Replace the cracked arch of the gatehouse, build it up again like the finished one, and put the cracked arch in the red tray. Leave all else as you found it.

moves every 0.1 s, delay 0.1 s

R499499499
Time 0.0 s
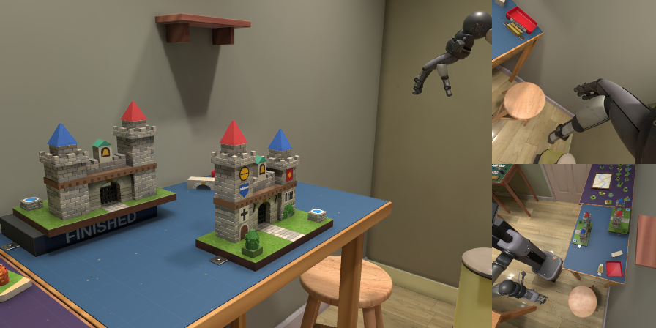C513 R631517551500600500439500579080t513490603i518589604m503590605r489590602e712502513

R499497499
R499490499e500491500
R500481499e501482500
R500472499e500474500
R500466498e499470499
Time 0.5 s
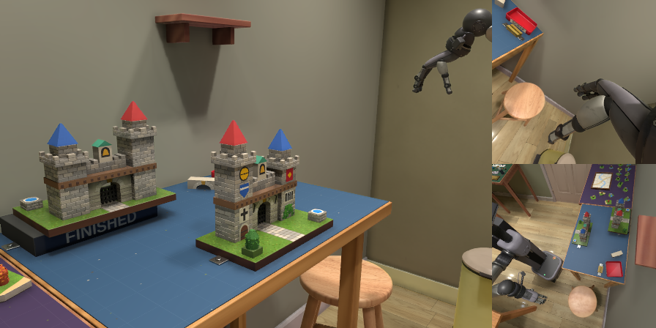C513 R631514552500600500439500579080t513490603i518589604m503590605r489590602e712498513

R499467499e499471499
R499470499e499472500
R499472499e500473500
R499472499e500473500
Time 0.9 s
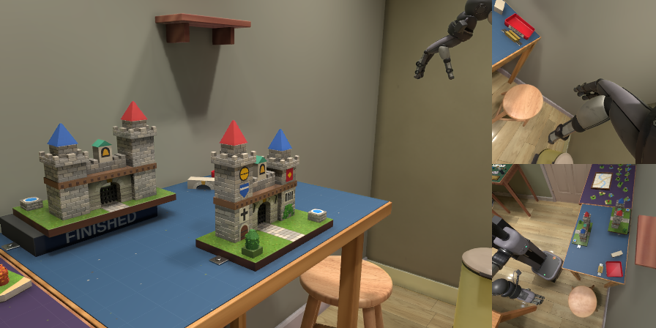C513 R631504551500600500439500579080t513490603i518589604m503590605r489590602e712489513

R500474499e501474500
R499480499e503477501
hold
hold
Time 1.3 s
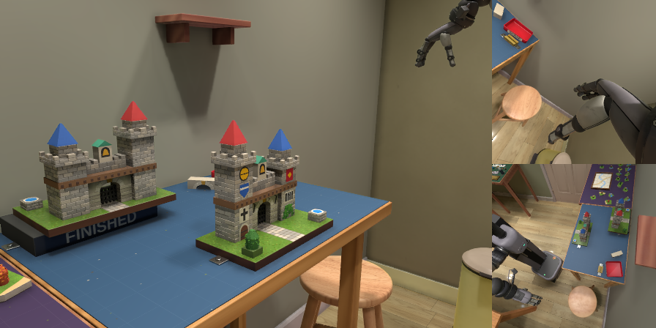C513 R631497551500600500439500579080t513490603i518589604m503590605r489590602e712482513

hold
hold
hold
R498500493500502500500t500506501i500494501m500493500r500493500
R496501486500506500500t500512501i500488501m500488500r500488500
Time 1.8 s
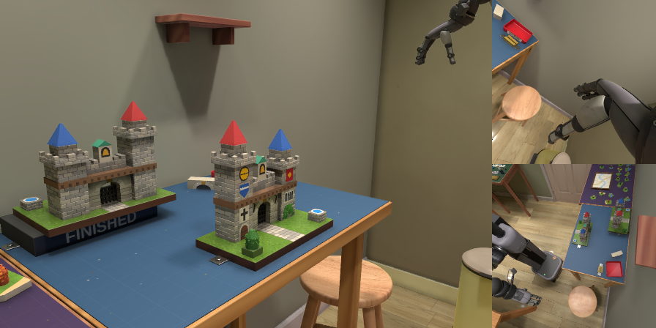C513 R631496552500600500439500579080t513490603i518589604m503589605r489590602e712481513

R492504474500511500500t500512501i500487501m500488500r500488500
R488506463500516500500t500512500i500489500m500488500r500488500
R485509454501520500500t500511500i500489500m500488500r500488500
R484510449501523500500t500512500i500490500m500488500r500489500
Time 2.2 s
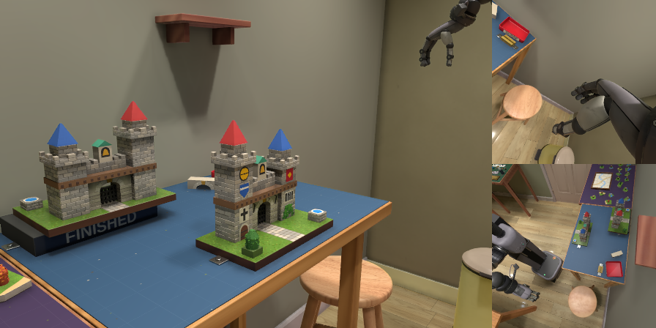C513 R629497545500600499447500585060t513503605i518575606m503576605r490576602e712479512

R483511446500524500500i500496500m500498500r500495500
R483511446500525500500t500501500i500498500m500498500r500498500
R483511447500524500500t500504499i500496499m500497499r500498500
R484510451500523500500t501517497i500488498m500492499
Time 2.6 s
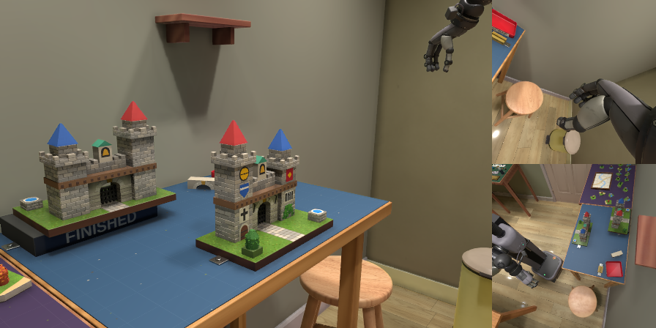C513 R624501529500600500470500595041t513513605i518567606m503568605r490567602e706472509

R487508460500518500500t500504500i500497500m500499500
R491506471500514500500t500497501i500503501m500500501
R495503483
Ri500503500
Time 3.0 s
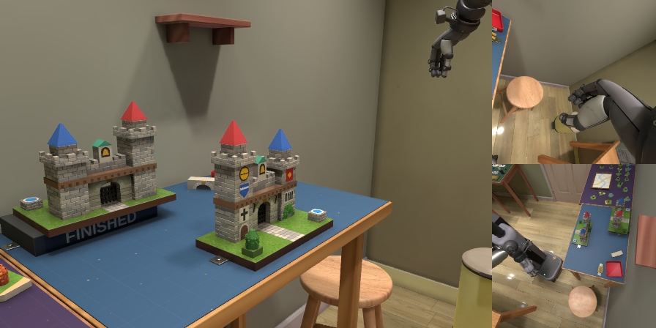C513 R620503516500600500491500600031t513519604i518561605m503564605r490565602e697465505

R499500496t500498500
R499500498
hold
hold
hold
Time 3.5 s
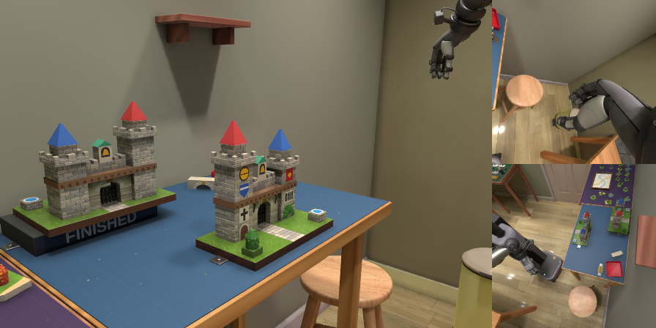C513 R619504514500600500495500600037t513515605i518564605m503564606r490565602e695464504

hold
R498499498
hold
hold
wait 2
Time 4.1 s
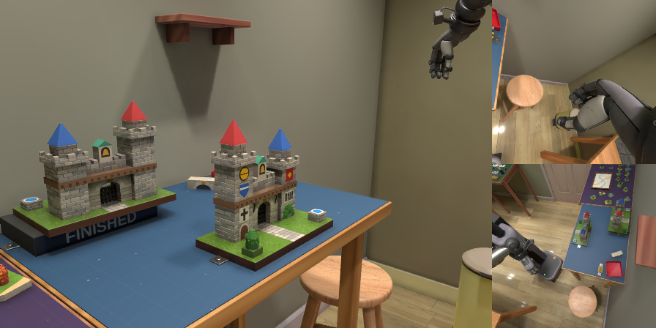C513 R619504514500600500495500600037t513515605i518564605m503564606r490565602e695463504

hold
B503501506
B508504516
B514507528
B519509539
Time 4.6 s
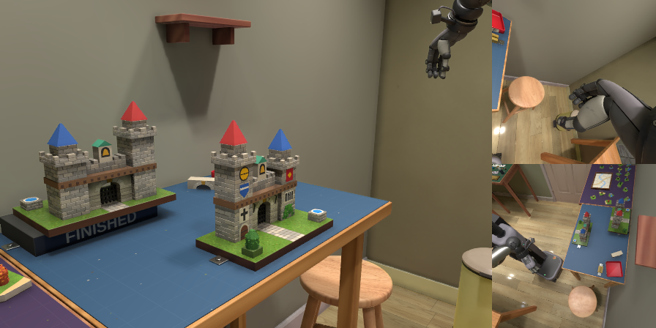C513 R613504513499600500490500600037t513515605i518564605m503564606r490565602e688463507

B524511549
B529514558
B532516566
B535518572
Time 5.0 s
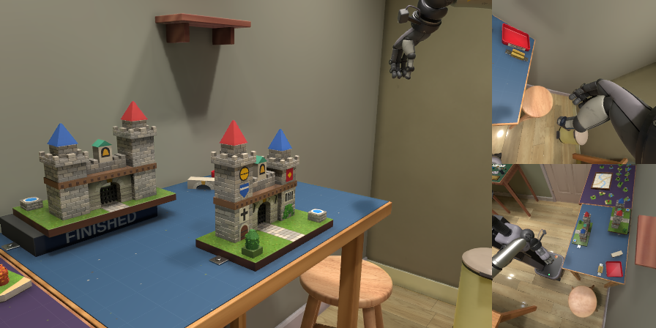C513 R590504509499600500476500597037t513515605i518564605m503564606r490565602e670463513

B536519577
B538520579
B538520580
B538520579
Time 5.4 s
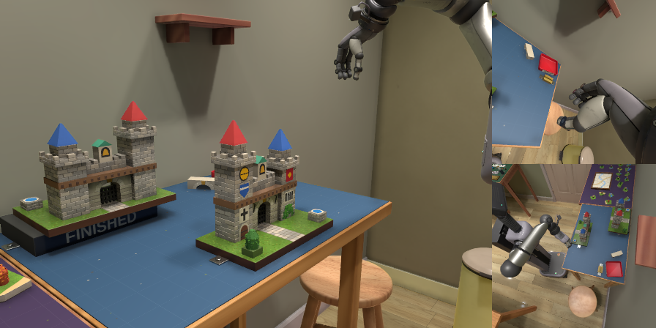C513 R550504494500600500452500588037t513515605i518564605m503564606r490565602e623463518

B537519577
B535518572
B531516566
B528514559
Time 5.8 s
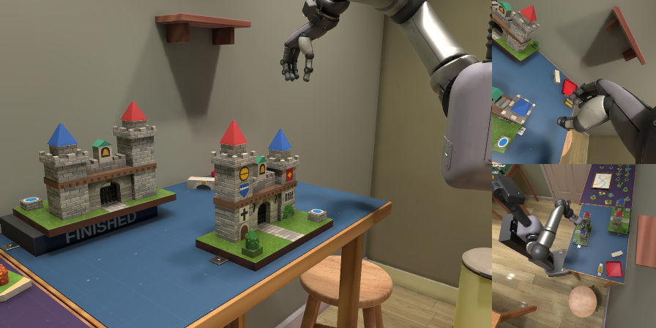C513 R520504473500600500435500576037t513515605i518564605m503564606r490565602e587463513

B524512550
B519509540
B514507529
B508504517
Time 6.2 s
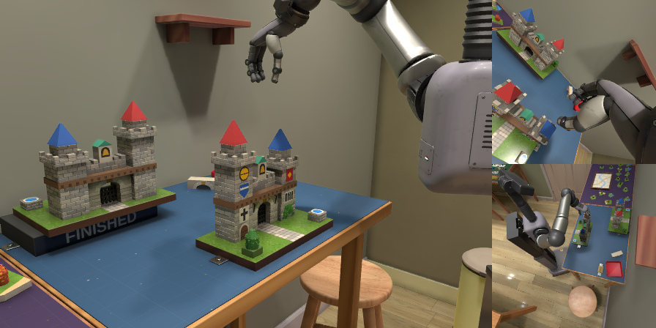C513 R507504460500600500426500567037t513515605i518564605m503564606r490565602e570463507

hold
hold
hold
hold
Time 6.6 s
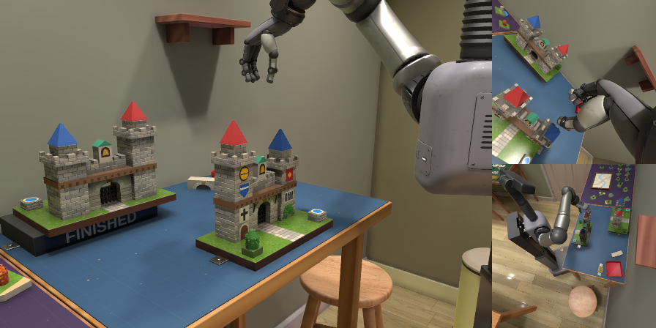C513 R506504458500600500425500566037t513515605i518564605m503564606r490565602e566463505

hold
hold
hold
hold
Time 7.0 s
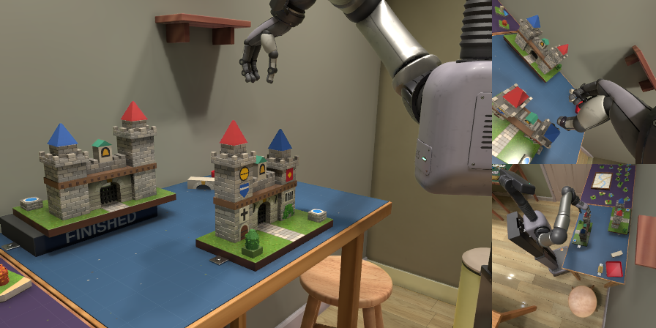C513 R505504458500600500425500566037t513515605i518564605m503564606r490565602e566463505

R501505499
R500513498
R499528498
R499542498
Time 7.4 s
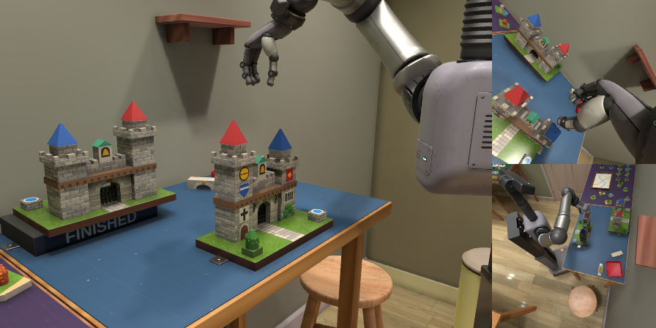C513 R506506457500600500425500566037t513515605i518564605m503564606r490565602e565464506

R499554498
R499561497500499500500
R500564497
R500562497
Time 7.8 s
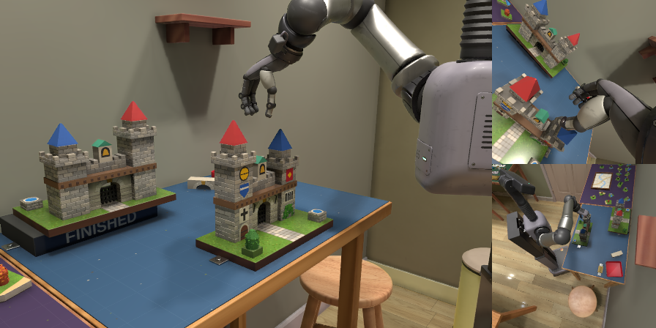C513 R505526457500600500425500566037t513515605i518564605m503564606r490565602e560468506

R500553498
R500543498
R501536498
R501533498t500505500i500496500m500495500r500496500
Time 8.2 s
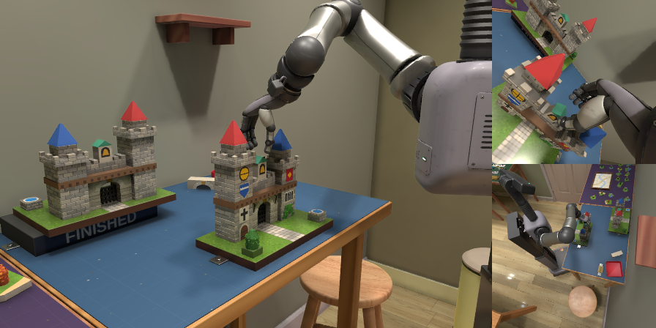C513 R505541457500600500424500566037t513515605i518564605m503564606r490565602e554472505

R501527499t500511500i500489500m500494500r500489500
R500520499t500506500m500494500
R500512499t500505500i500495500m500494500r500494500
Rt500501499m500498499r500497500
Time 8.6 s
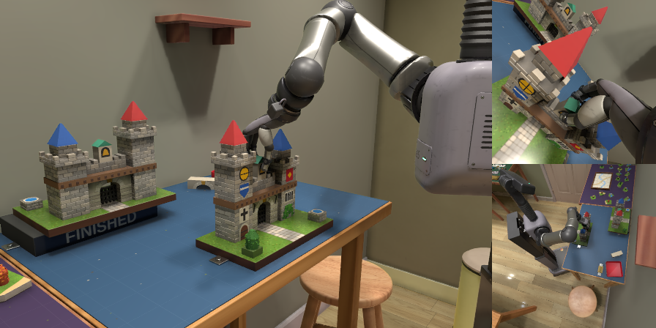C513 R505549457500600500424500566021t513522605i518555605m503557606r490555602e551474504

Rt500507498i500497499m500498499
R501500499r500496500
Ri500496499
hold
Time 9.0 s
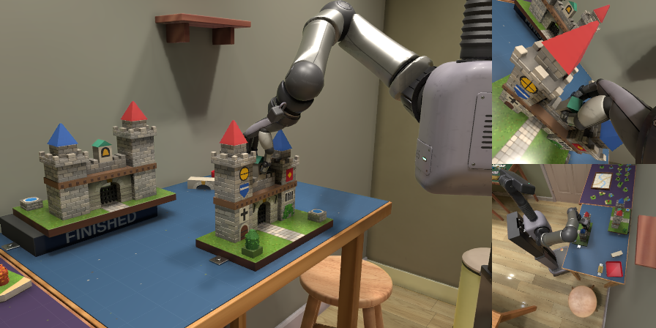C513 R505549457500600500424500565018t512524604i518555605m503556605r490551602e551474504

Rm500498499
hold
R500497499t501505499
R500493499
R497486503500499500500
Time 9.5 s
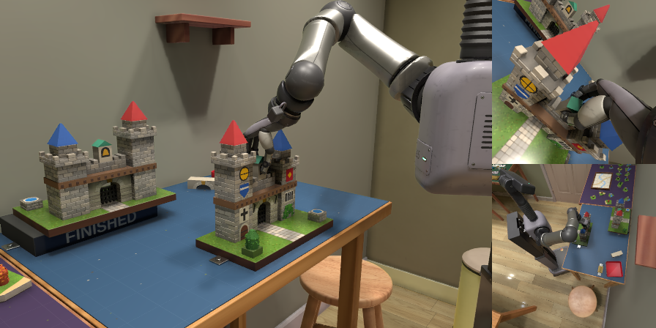C513 R505549457500600500424500566018t513524604i518554605m503556605r490550602e551474504

R492480509500497500500
R482481520500493500500e515506521
R470488534500489500500e517515529
R460498546501486500500e517522533
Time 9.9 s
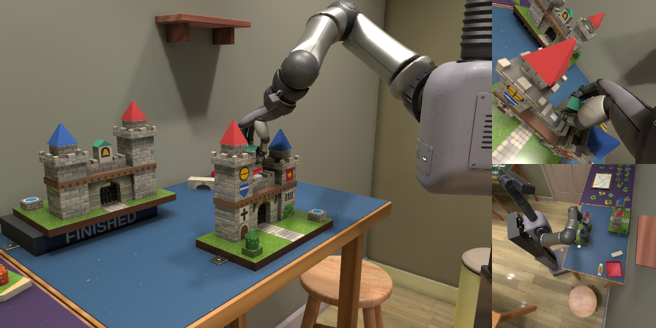C513 R500543462500600500421500561018t513524604i518554605m503556605r490550602e556475510

R454507553501484500500
R453516554501484500500
R454524553501484500500
R458534549501485500500
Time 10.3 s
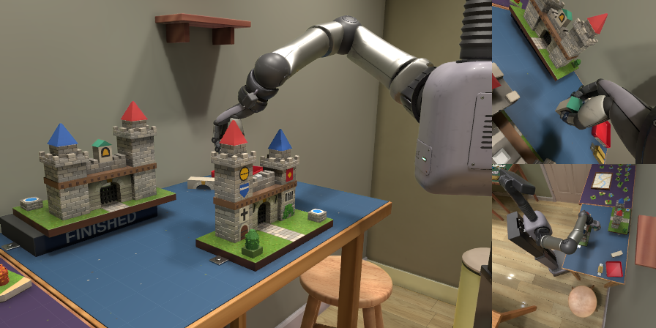C513 R486547479501600500411500546018t513524604i518554605m503556605r490550602e559483518

R462545543501487500500
R469555536501489501500
R477562526500492501500
R486561517500494501500
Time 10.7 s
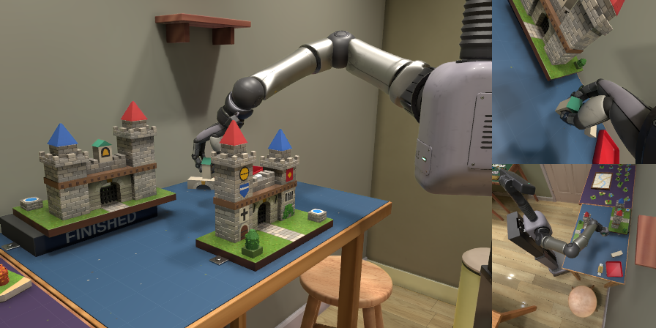C513 R475563491501600501406500534018t513524604i518554605m503556605r490550602e557491521

R493553508e486525499
R497540503
R499527500
R500516499
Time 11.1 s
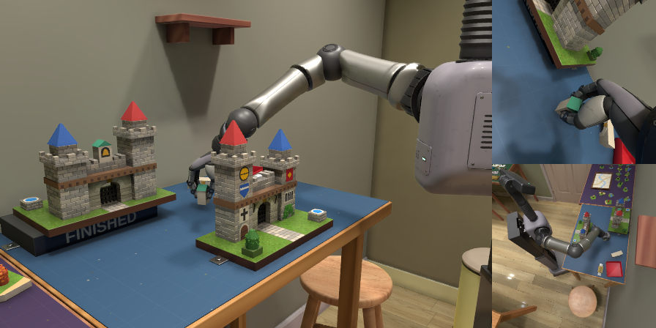C513 R473577494500600501405500532018t513524604i518554605m503556605r490550602e553497520

hold
hold
hold
hold
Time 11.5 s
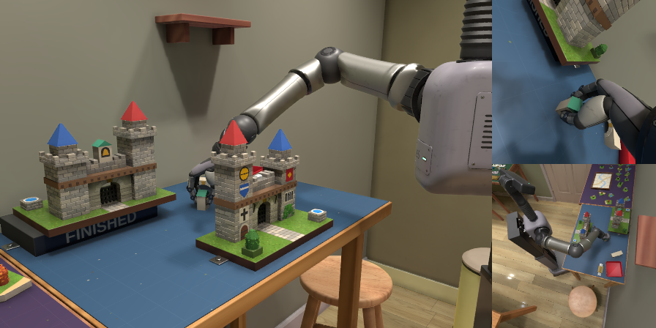C513 R472579494500600501405500532018t513524604i518554605m503555604r490550602e552499520

R501502500
Rt500503499i500497499m500499500
Rt500501500i500499500
R501502500499500500500t500499500i500501500m500501500r500501500
Rt500498500i500503500m500502500r500503500
Rt500497500i500504500m500504500r500504500
Rt500496500i500505500m500505500r500505500
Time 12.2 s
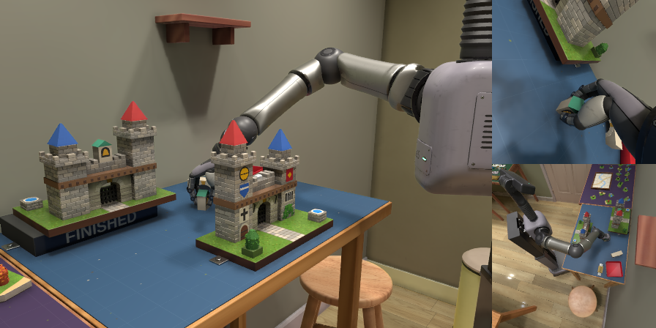C513 R473580494500600500405500532021t513523604i518556605m503556605r490551602e552499520

Rt500493500i500507500m500506500r500509500
Rr500509500
Rr500508500
hold
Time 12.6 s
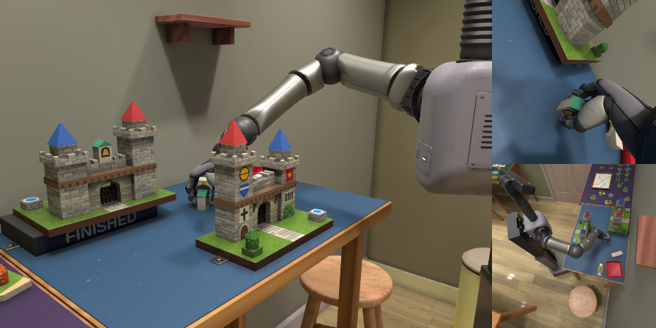C513 R473580494500600500405500532033t512517604i518563605m503563605r490560602e552499520

Rm500501500
hold
R501498499
hold
hold
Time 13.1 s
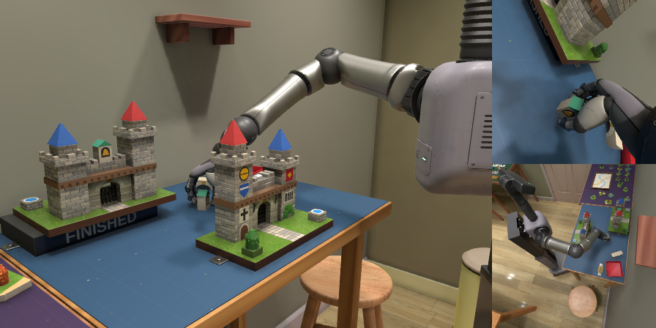C513 R473580494500600500405500532036t512515604i518564605m503564605r489565602e552499520

hold
R501492499
R501482499t500495500i500505500m500504500r500504500
R502465497t500487500i500513500m500513500r500513500
R505451493500501500500t500484500i500516500m500515500r500515500
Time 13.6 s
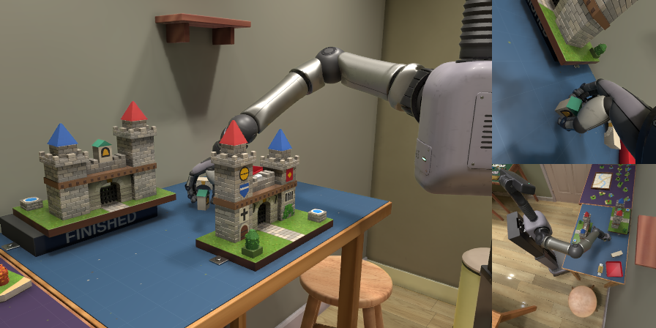C513 R473577494500600500405500532041t512513604i518566605m503566605r489567603e554497521

R513443482500504500500e516477503
R522443471500506500500
R531450459500509500500
R536457451500510500500
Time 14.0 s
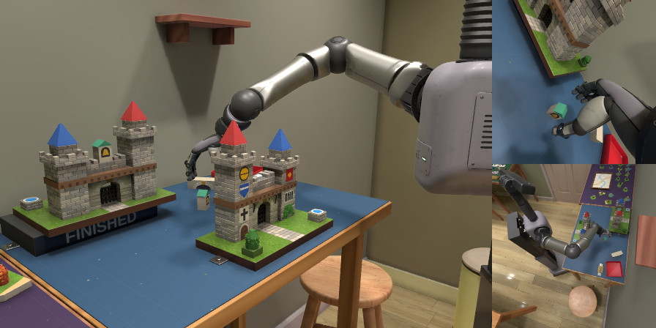C513 R477560488499600499407500536069t512499604i518580605m503579605r489580603e558490521

R540463447500512500500
R541467445500512500500
R542470444499513500500
R542474445499512500500
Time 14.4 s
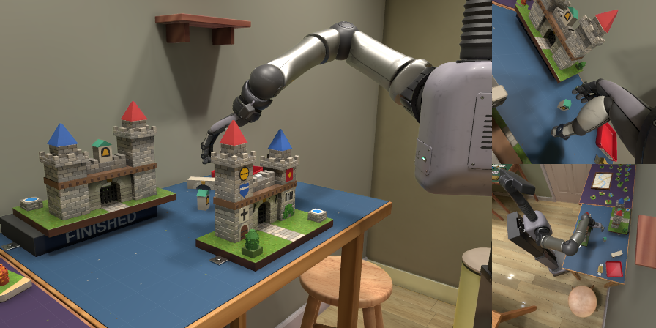C513 R489548472499600499412499547069t512498604i518581605m503580605r489580602e557481515

R538487451499511500500
R532503459500509500500
R521519471500506499500
R511530482500504499500e478506483
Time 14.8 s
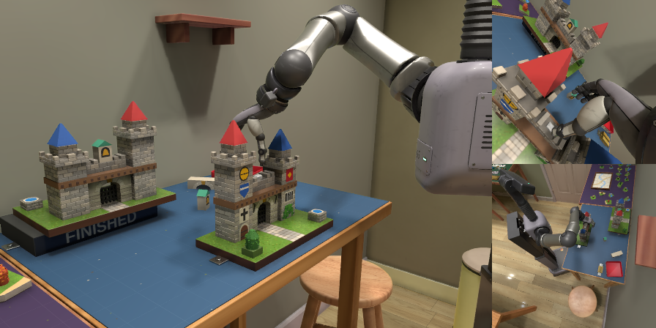C513 R500545457498600498418499557069t512498604i518581605m503580605r489580602e553475506

R503535489e478513488
R499537493t500506500i500495500m500495500r500497500
R498531494t500507500i500494500r500496500
R498522495t500507500i500494500m500494500r500496500
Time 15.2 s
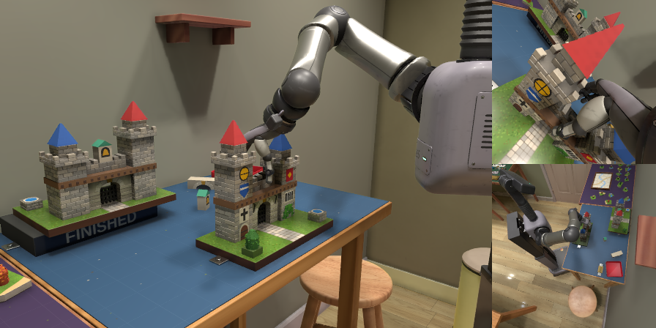C513 R502554454499600499419500559067t512499604i518580605m503579605r489580602e547477503

R499513497t500506500i500494500m500495500r500496500
R500508498t500506500i500494500m500495500r500496500
R500504499t500501500i500494500m500495500r500496500
Ri499500500m500498500r500496500
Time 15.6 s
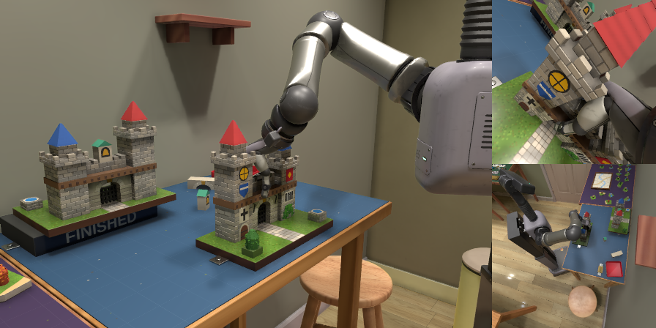C513 R501560453499600498419500559053t512506604i518572605m503572605r490574602e544480501

Rt501515500i499493500m500497500r500493500
Rt502529496i499486499m500494500
Rt503539491i500479497m500491499
Rm500490498r500495499
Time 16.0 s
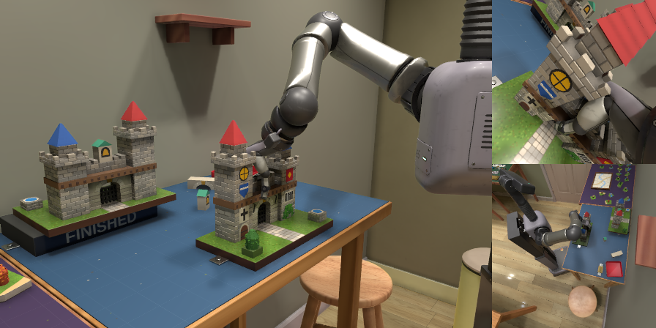C513 R501561452499600498419500559051t513507604i517571605m503571605r489570603e544480501

Ri500478497m500489498
Rt502537490
R500498499502500499500
R500496499504500497500
R500493499505500497500
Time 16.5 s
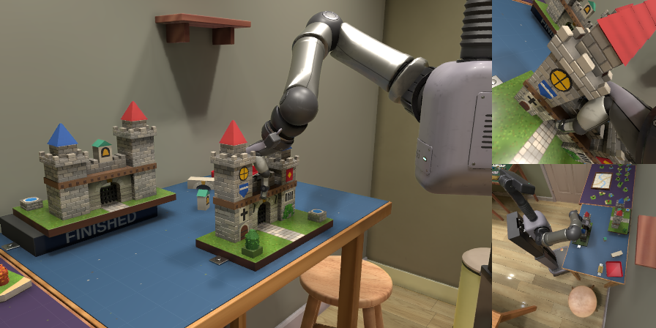C513 R501560453500600500419500559050t513508605i518571605m503570605r489570602e544480501

R499489498505500497500
R500486498
R500485499
R501486499
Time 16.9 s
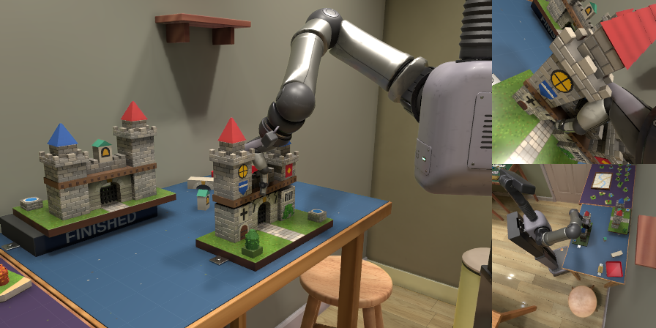C513 R501558453503600504419500559050t513508605i518571605m503571605r489570602e544478499

hold
R501494499
hold
hold
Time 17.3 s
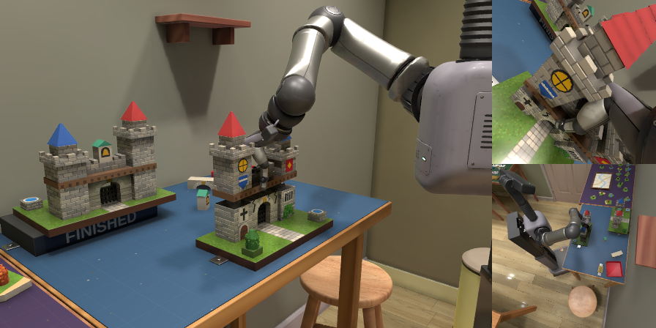C513 R501556453503600504419500559050t513508605i518571605m503571605r489570602e545477499

R499495497500499500500
R496492495500497500500t500537490i500478496m501489498
R490490489500493500500
R483490482500489500500
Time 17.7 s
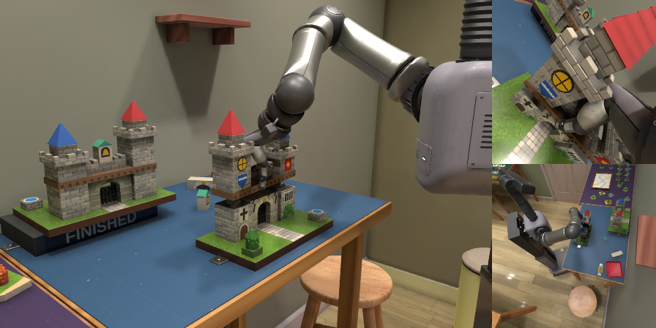C513 R500554452503600504418500557050t512508605i518571605m503571605r489570602e545477499

R475492475500484500500
R468494469499480500500
R464496467499478500500
R463497465499477501500
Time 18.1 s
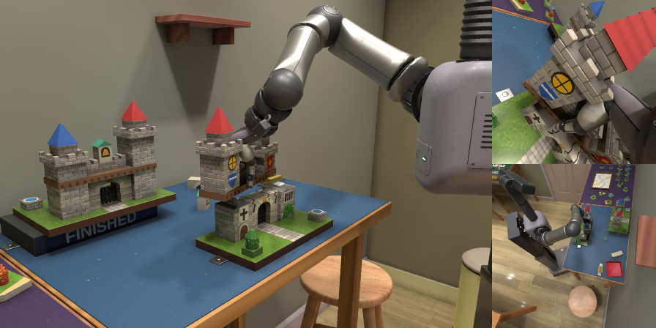C513 R490553443503600503408501540050t512508605i518571605m504571605r489570602e541478495

R463499465499476501500
R463500465499476501500
R463505465499476501500
R463511465499476500500
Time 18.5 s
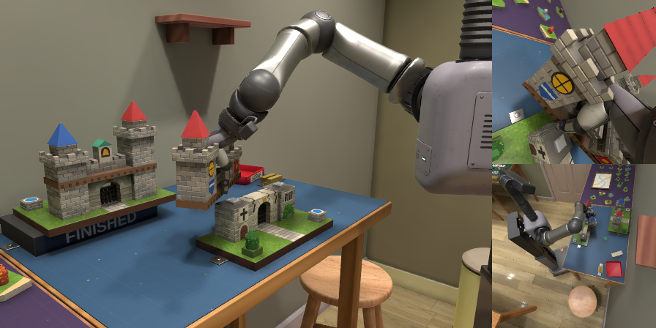C513 R478554433501600503401501515050t512508605i518571605m504571605r489570602e536482489

R464521466499477500500
R467530469499479500500t503537490
R473540474499482501500
R479546479499486501500
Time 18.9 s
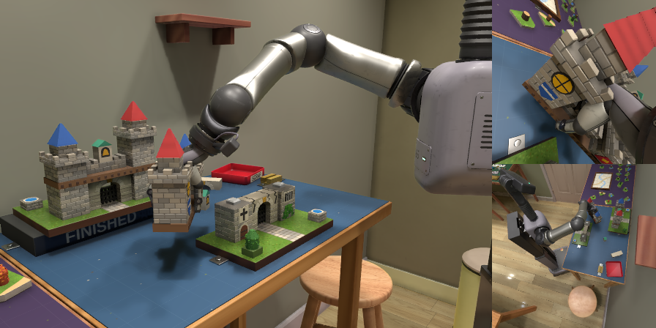C513 R467563423501600502400502491050t512508605i518571605m504571605r489570602e530491482

R487547486500491501500
R493543491500495501500e490532489
R497533496500497501500e493525493
R500524498
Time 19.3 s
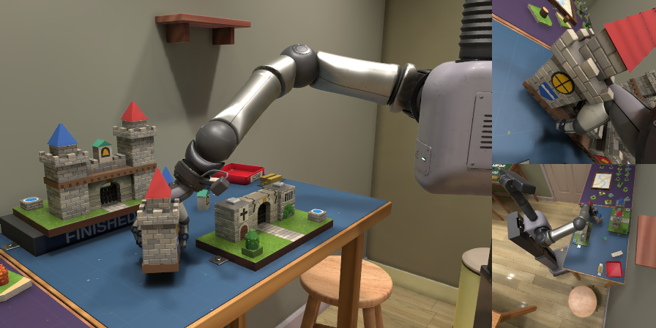C513 R463577419501600502401501483050t512508605i518571605m504571605r489570602e526501478

R501515500
R502510500500500500500
hold
hold
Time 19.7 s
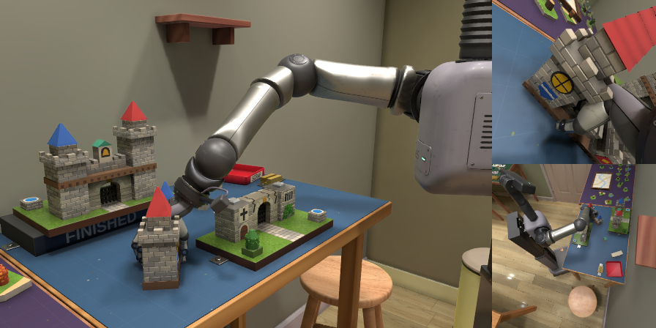C513 R463582419500600502402501482050t512508605i518571605m504571605r489570602e526504478

R501500499
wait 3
R501501499498500500500t501520497i499489499m500494499r500497500
R501501500496500499500t501500500i500499500m500499500r500499500
R501500500495500499500t500499500i500502500m500502500r500502500
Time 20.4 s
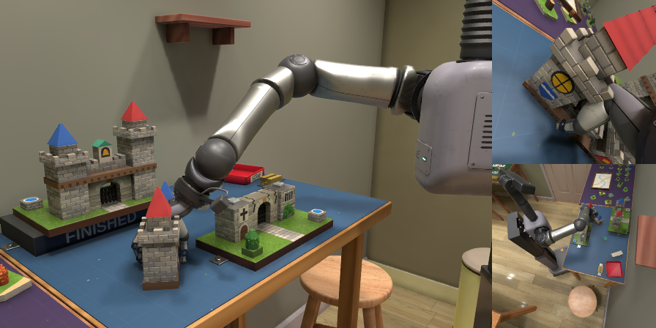C513 R463582419500600501402501483050t512508605i518571605m504571605r489570602e526504478

R501500500495500499500t500498500i500503500m500503500r500503500
R501500500496500499500t500498500i500504500m500504500r500505500
Rt500492499i500507500m500508500r500508500
Rt501491500i500508500m500513500r500508500
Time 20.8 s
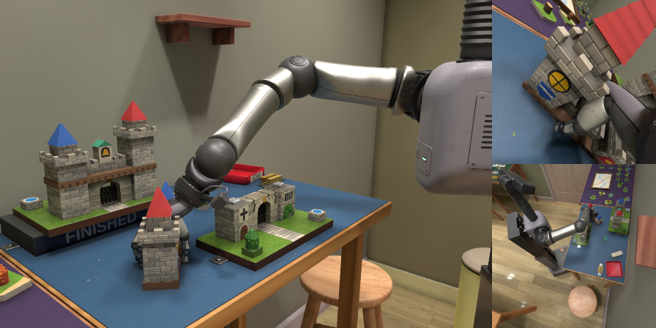C513 R463582419502600496402501482057t512504604i518575605m504573605r489574602e526505480

Rt501494500i500504500m500514500
Rt501499500m500512499
Rm500508499
R500499500
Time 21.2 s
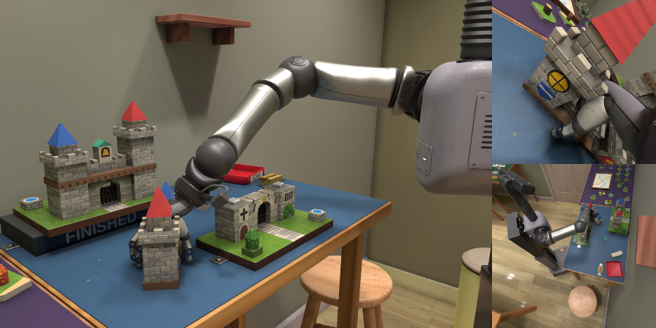C513 R463582419502600495402501482074t513497604i518580605m503587605r489581602e526505480

R500493501t500501500m500501500
R500485502m500499501
R500474504m500493501
R501465506t500506500i500496500m500494501r500496500
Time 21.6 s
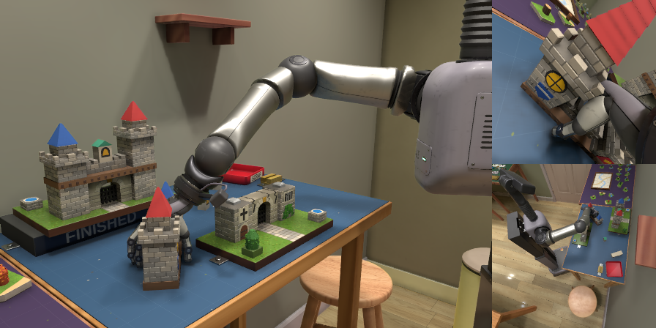C513 R463580419502600495402501482074t513498604i518580605m503589605r489581602e527503481

R502455506500501500500t500512500i500489500m500488500r500488500
R506448506500503500500t500506500m500488500
R513443511500507500500t500506500i500496500m500488500r500495500
R522443517500512500500i500499500m500501500r500498500
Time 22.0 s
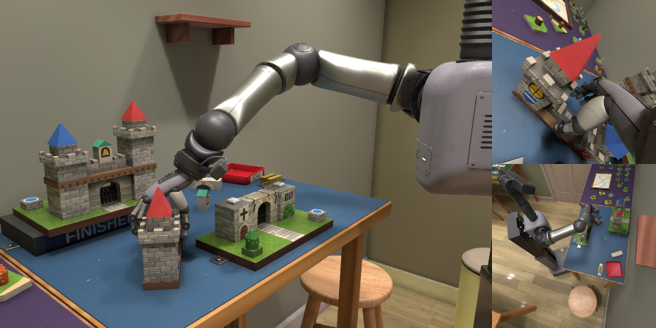C513 R463568421502600495401501484055t513507604i518571605m504577605r489571602e529497484

R530451524500517500500t500508500i500497500m500501500
R536463528500520500500t500501500i500499500m500499500
R539477531500522500500t500504500i500498500m500495500e523477527
R541488533499523500500t500498500i499500500m500497500
